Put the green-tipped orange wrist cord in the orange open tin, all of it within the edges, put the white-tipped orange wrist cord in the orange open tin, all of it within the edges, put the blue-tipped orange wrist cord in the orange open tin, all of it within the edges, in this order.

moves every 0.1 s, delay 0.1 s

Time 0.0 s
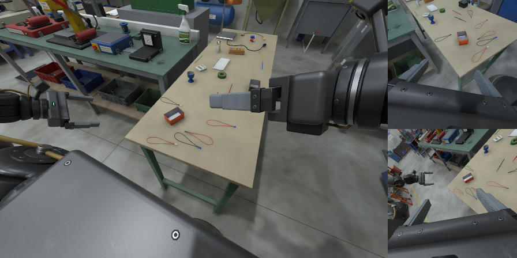C551 R517539299441552562580529552110e619503259 L404595348566556550543527414110e357508268

hold
L503501500
L509502501499501501490
L520505503498504502500
L532509505496506503491
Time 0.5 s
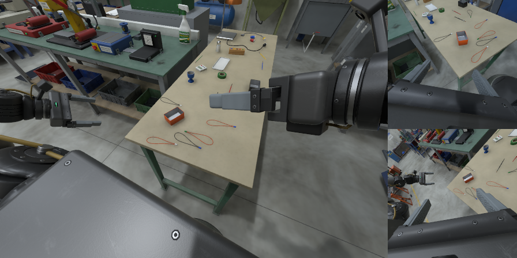C551 R517539299441552562580529552110e619503259 L407596349566557548541527413100e357508271

L542512506495507503500
L548513507495508504491
L551513507495509505500
L552514506494510505491
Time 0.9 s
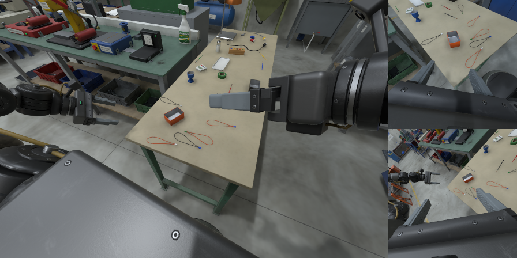C551 R517539299441552562580529552110e618503259 L426601351568564536529522407082e358512284

L551514506494509504500
L551514507494509504491
L552513507494509505500
L552513507495510505491
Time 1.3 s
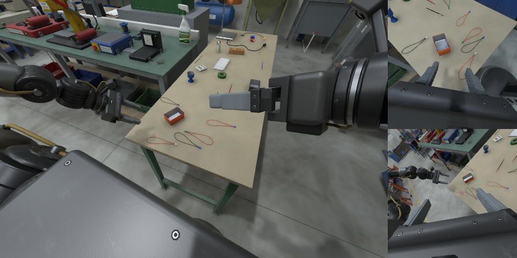C551 R517539299441552562580529552110e618503259 L447607354567571521515515402064e359527302

L549513507495509504500
L544512507495507504500e523608542
L542512507495507504490e539597544
L543514506495509505500e551569547
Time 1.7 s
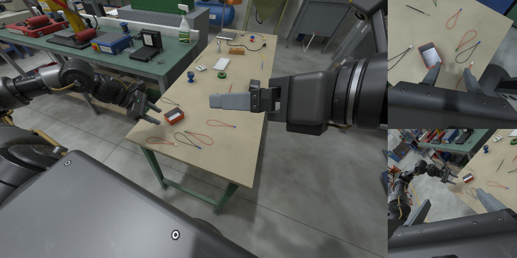C551 R517539299441552562580529552110e619503259 L465612357566575509504509400045e368565319

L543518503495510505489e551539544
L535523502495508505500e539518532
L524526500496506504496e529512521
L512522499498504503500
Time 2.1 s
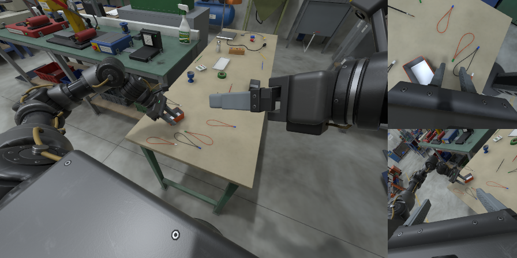C551 R517539299441552562580529552110e618503259 L479621358561579496492501400030e384576332

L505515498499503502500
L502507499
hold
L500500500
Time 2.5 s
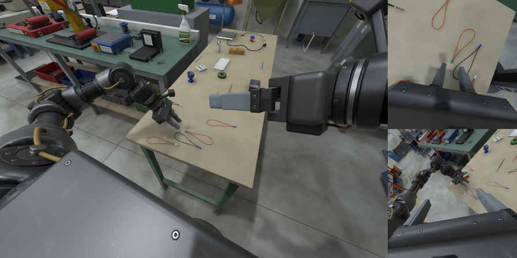C551 R517539299441552562580529552110e618503259 L481625357560580494489500401030e387579334

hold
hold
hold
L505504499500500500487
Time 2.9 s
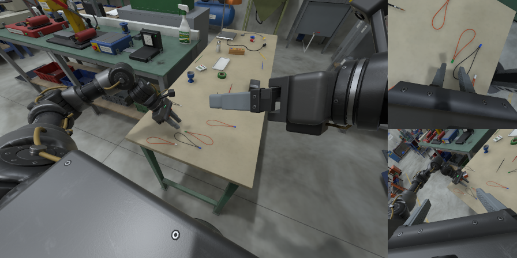C551 R517539299441552562580529552110e619503259 L481625357560580494489500401030e387579334

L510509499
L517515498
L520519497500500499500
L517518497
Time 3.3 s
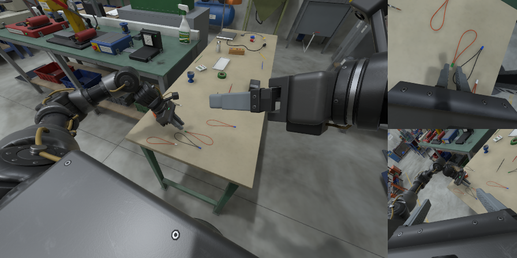C551 R517539299441552562580529552110e618503259 L487631357560580493489500401017e391583335

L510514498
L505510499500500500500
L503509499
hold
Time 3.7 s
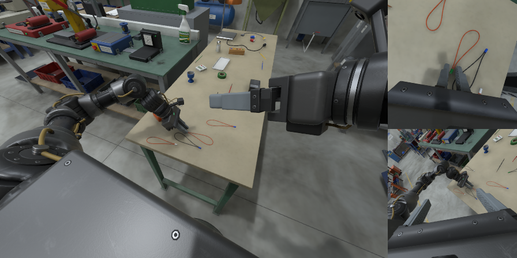C551 R517539299441552562580529552110e618503259 L490636356560580493489500401017e394586335

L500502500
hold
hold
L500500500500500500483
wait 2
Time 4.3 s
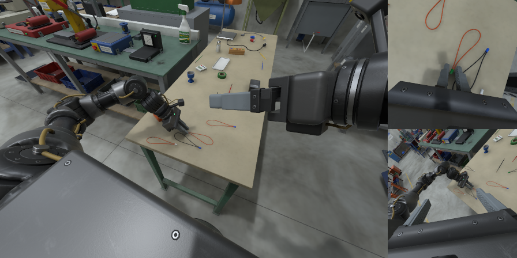C551 R517539299441552562580529552110e618503259 L490636356560580493489500401013e394587335

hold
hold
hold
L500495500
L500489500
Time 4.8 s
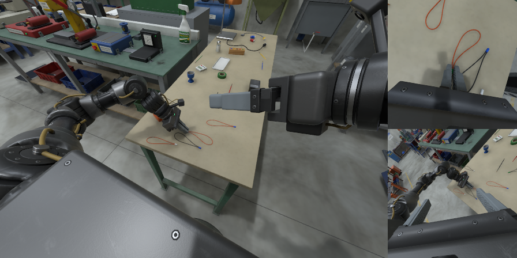C551 R517539299441552562580529552110e618503259 L490636356560580493489500401006e394587335

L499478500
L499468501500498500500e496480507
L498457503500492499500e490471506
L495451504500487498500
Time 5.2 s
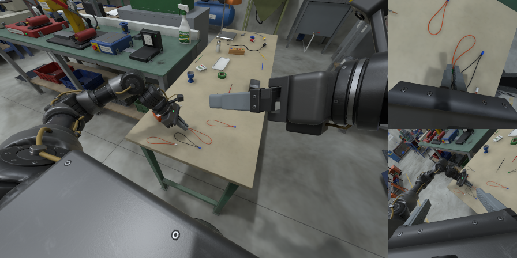C551 R517539299441552562580529552110e618503259 L489626357560580495491500400006e392579337

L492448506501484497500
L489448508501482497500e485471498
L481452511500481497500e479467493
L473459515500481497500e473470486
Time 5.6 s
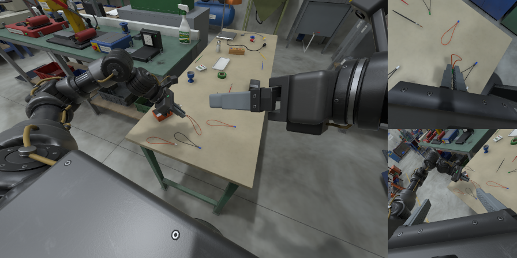C551 R517539299441552562580529552110e619503259 L486605359563577510515501401006e385567336

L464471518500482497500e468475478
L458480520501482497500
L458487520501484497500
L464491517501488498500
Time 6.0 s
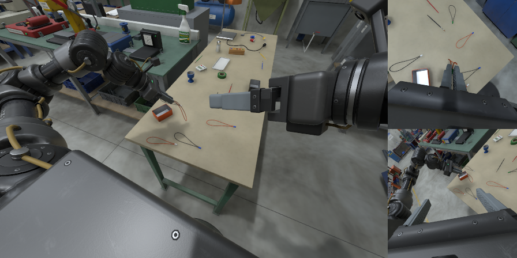C551 R517539299441552562580529552110e619503259 L471594367561575527540500408006e372558326

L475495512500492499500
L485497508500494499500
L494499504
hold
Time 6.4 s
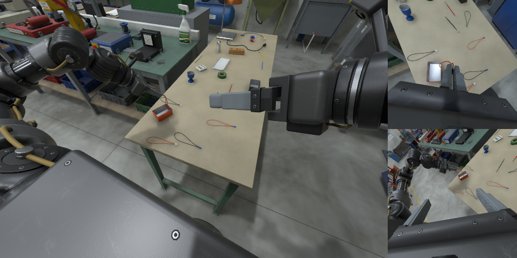C551 R517539299441552562580529552110e618503259 L461592371559573533550500413006e367554321

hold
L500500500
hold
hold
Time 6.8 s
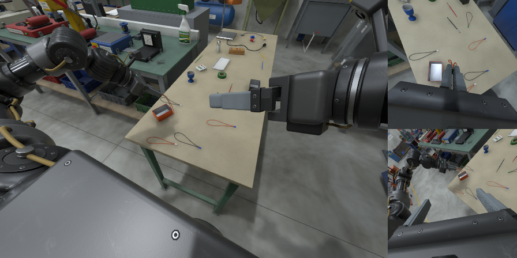C551 R517539299441552562580529552110e618503259 L461592372559573534550500413006e367554320

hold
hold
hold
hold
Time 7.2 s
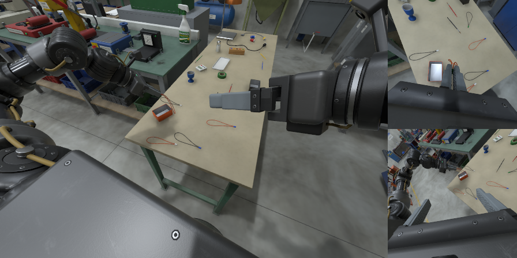C551 R517539299441552562580529552110e618503259 L461592372559573534550500413006e367554320

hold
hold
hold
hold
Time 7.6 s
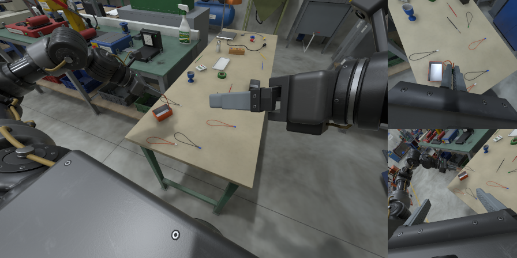C551 R517539299441552562580529552110e618503259 L461592372559573534550500413006e367554320

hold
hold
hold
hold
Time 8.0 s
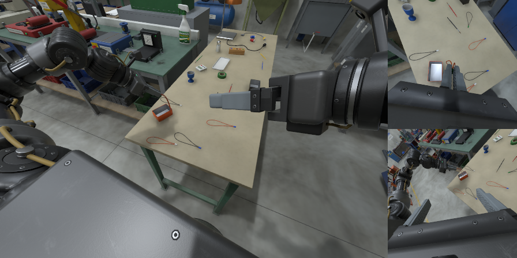C551 R517539299441552562580529552110e618503259 L461592372559573534550500413006e367554320

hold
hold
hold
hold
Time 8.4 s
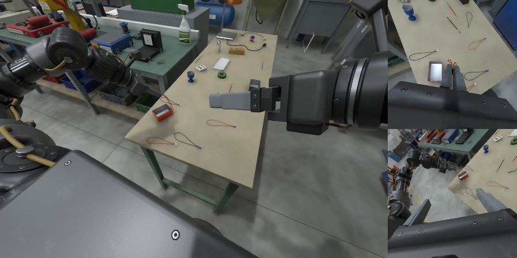C551 R517539299441552562580529552110e618503259 L461592372559573534550500413006e367554320

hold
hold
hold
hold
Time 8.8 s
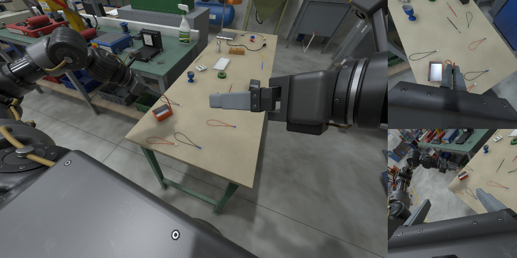C551 R517539299441552562580529552110e618503259 L461592372559573534550500413006e367554320

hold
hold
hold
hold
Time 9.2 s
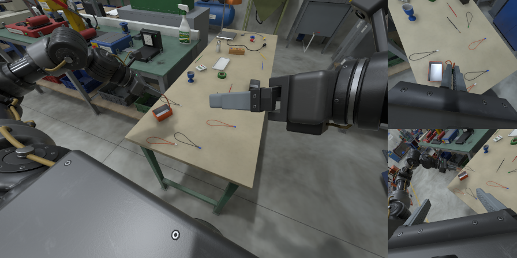C551 R517539299441552562580529552110e618503259 L461592372559573534550500413006e367554320

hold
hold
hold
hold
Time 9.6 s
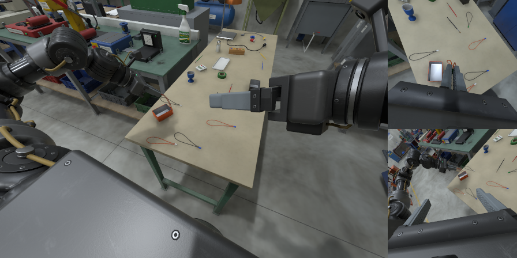C551 R517539299441552562580529552110e618503259 L461592372559573534550500413006e367554320

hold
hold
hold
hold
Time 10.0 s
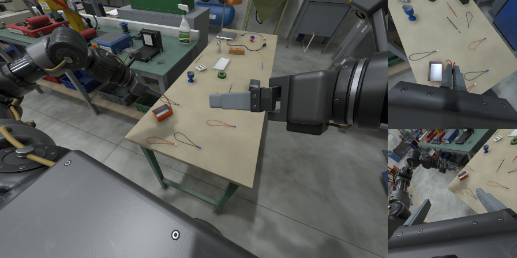C551 R517539299441552562580529552110e618503259 L461592372559573534550500413006e367554320

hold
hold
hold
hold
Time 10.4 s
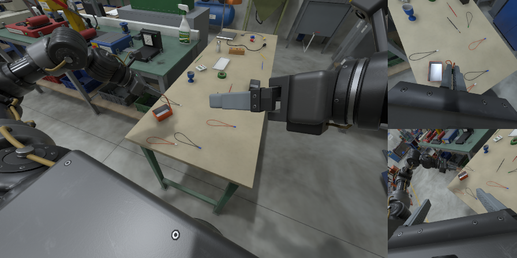C551 R517539299441552562580529552110e618503259 L461592372559573534550500413006e367554320

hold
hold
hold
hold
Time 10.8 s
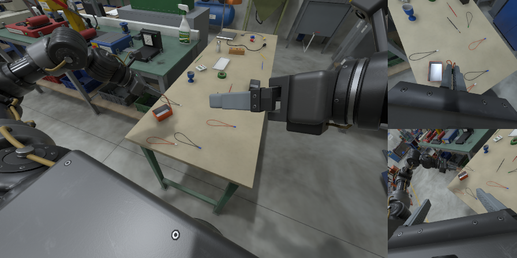C551 R517539299441552562580529552110e618503259 L461592372559573534550500413006e367554320

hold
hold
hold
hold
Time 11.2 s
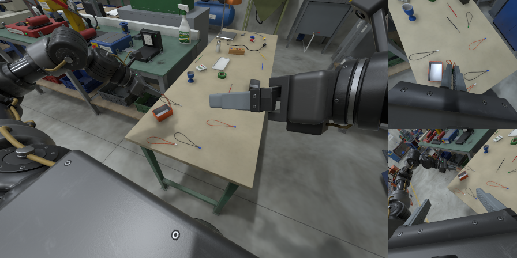C551 R517539299441552562580529552110e618503259 L461592372559573534550500413006e367554320

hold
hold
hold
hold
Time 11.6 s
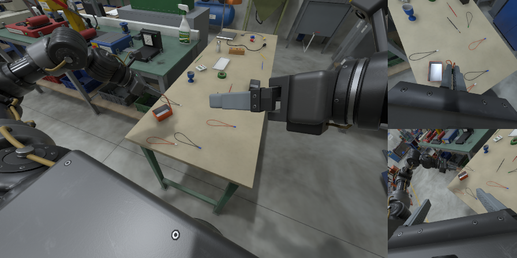C551 R517539299441552562580529552110e618503259 L461592372559573534550500413006e367554320

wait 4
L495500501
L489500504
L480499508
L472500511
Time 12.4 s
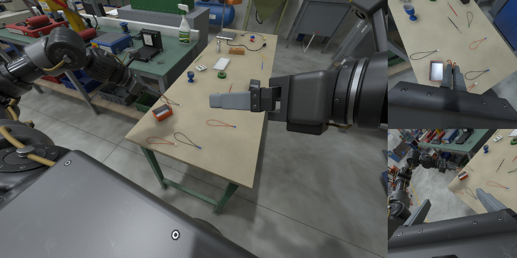C551 R517539299441552562580529552110e618503259 L458592373559573534550500413006e365552318

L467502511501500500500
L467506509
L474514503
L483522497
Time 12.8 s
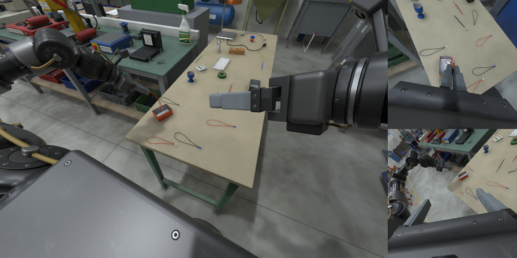C551 R517539299441552562580529552110e619503259 L446594377559573534550500413006e360546309

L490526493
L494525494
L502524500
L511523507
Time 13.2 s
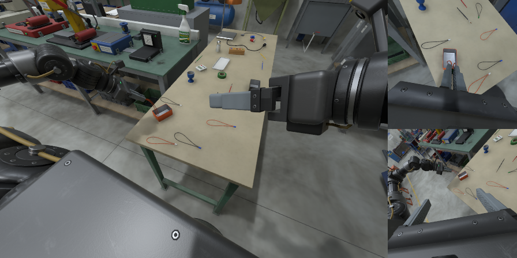C551 R517539299441552562580529552110e618503259 L442604375559573534550500413006e358544307

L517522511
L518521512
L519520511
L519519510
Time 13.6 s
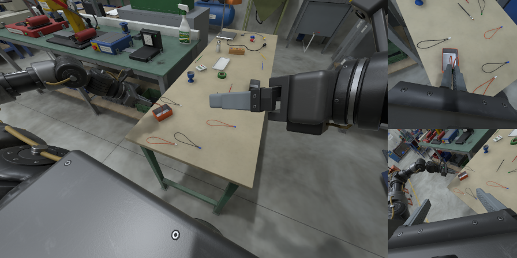C551 R517539299441552562580529552110e618503259 L448613379559573534550500413006e363553314

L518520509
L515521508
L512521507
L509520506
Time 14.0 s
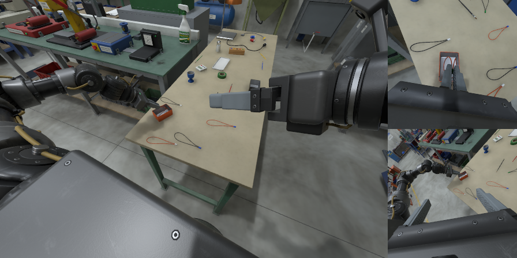C551 R517539299441552562580529552110e618503259 L455621383559573534550500413006e367561320

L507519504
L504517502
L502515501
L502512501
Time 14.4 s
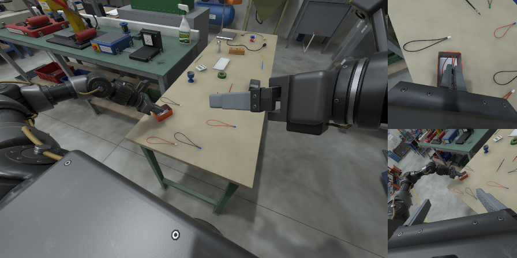C551 R517539299441552562580529552110e618503259 L458629384559573534550500413006e370565322

L501507500
hold
hold
hold
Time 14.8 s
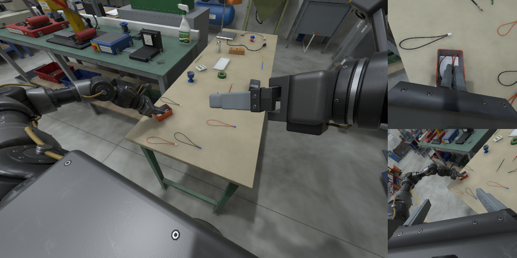C551 R517539299441552562580529552110e618503259 L458631384559573534550500413006e370566322

hold
L500500500500500500510
L500500500500500500509
hold
hold
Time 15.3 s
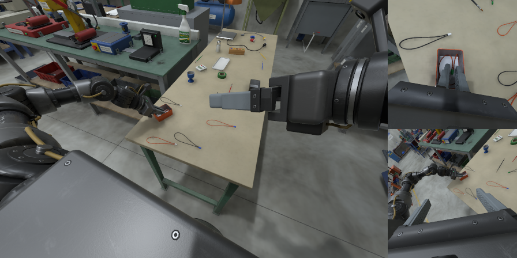C551 R517539299441552562580529552110e618503259 L458631384559573534550500413016e370566322

hold
hold
hold
hold
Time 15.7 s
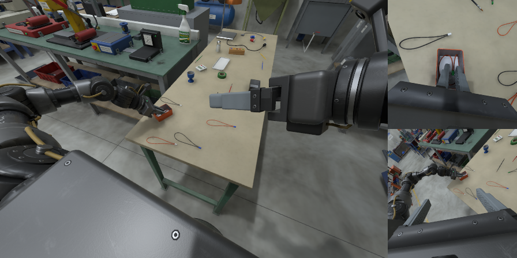C551 R517539299441552562580529552110e618503259 L458631384559573534550500413015e370566322

L500498500
L498493499
L496486497
L492476494
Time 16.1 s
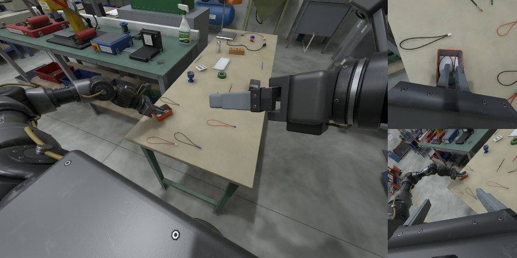C551 R517539299441552562580529552110e618503259 L458630384559573534550500413015e369564321

L490469489500501500503
L494470479500505501500
L501476467499510501507
L510485456499515501500
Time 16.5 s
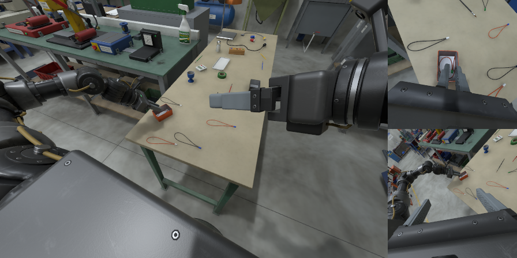C551 R517539299441552562580529552110e619503259 L455619378560573532546501411022e365556317

L516493448499519501504
L520497444499520501500
L520498445499520501504
L518500450499520501500
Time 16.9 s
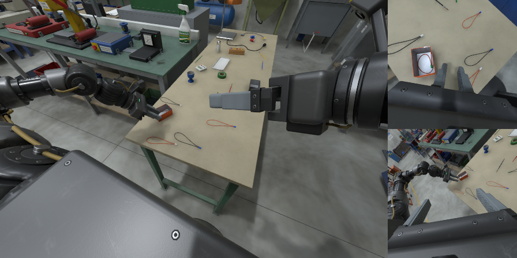C551 R517539299441552562580529552110e619503259 L461615357565575516523501403030e363554315

L516503457499520500500
L516512466499518500500
L516521475500515501500
L513523485500511501500
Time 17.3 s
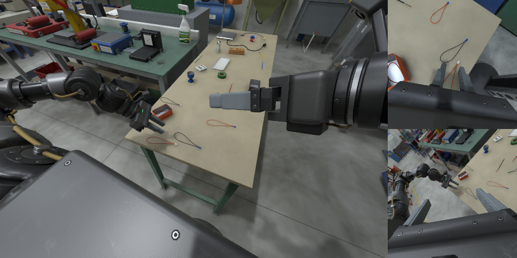C551 R517539299441552562580529552110e618503259 L467618341566575499498500400030e366559318

L508518494499507500500
L503509498499504500500
L501503500
L500500500
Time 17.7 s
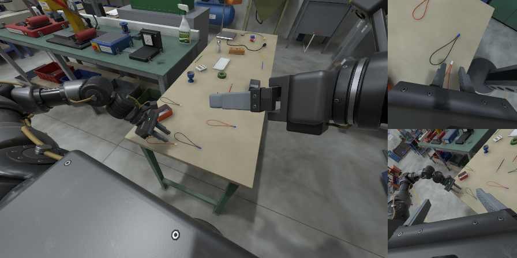C551 R517539299441552562580529552110e618503259 L470624338565575492488499401030e368563320

hold
hold
L505504500500499500485
L510509499
L517516498
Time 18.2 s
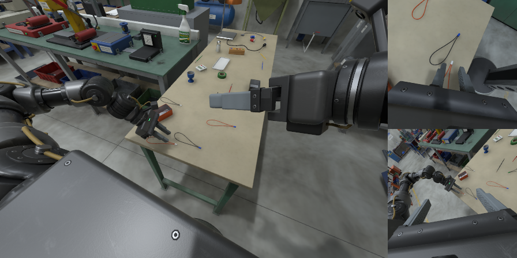C551 R517539299441552562580529552110e619503259 L472625339565576492489500401030e370565322

L520520497501500500500
L517519497
L511515498
L505511499
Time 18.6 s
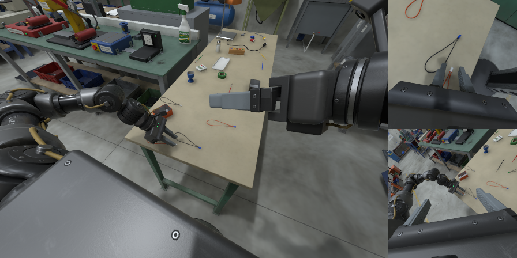C551 R517539299441552562580529552110e618503259 L478633337565576493489500401019e375573325

L502509500
L501505500
L501502500
hold
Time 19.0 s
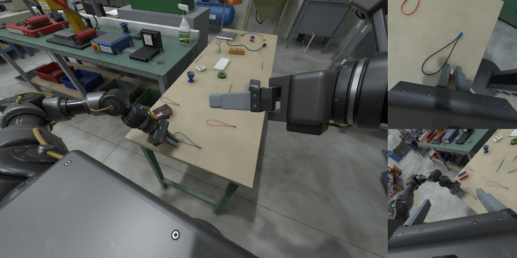C551 R517539299441552562580529552110e618503259 L479636338565576493489500401015e375574325

L500500500500500500485
hold
hold
hold
hold
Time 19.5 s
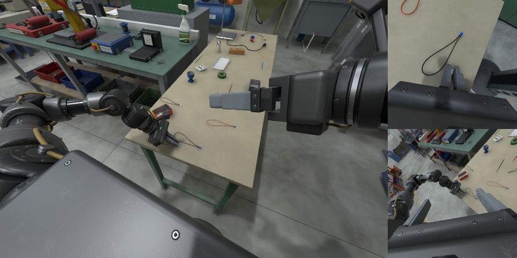C551 R517539299441552562580529552110e618503259 L479636338565576493489500401006e375574325

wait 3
L500495499
L500489500
L500479500
L500470501500499500500
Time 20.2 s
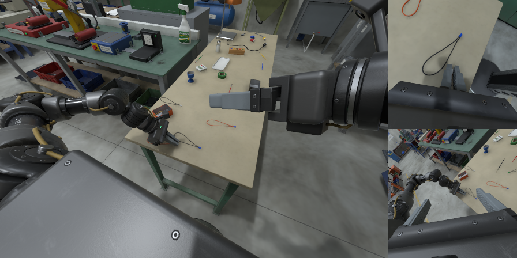C551 R517539299441552562580529552110e618503259 L479633338565576493489500401006e375573325

L500460506500495500500
L499454510500491499500
L498450513500488499500
L497450517500487499500
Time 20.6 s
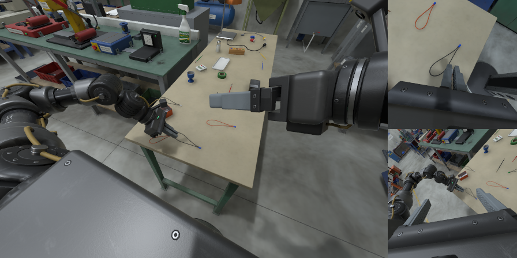C551 R517539299441552562580529552110e618503259 L479617340566575499498501400006e373565326

L497455525500487499500
L495461535500486499500
L493472544500486499500e503489505
L492480549500485499500
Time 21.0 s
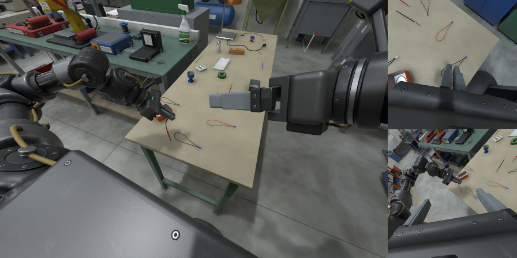C551 R517539299441552562580529552110e618503259 L477599352566574511517500401006e374559328

L492488552500486499500
L491492553501487499500
L491495554501487500500
L491496552501488500500
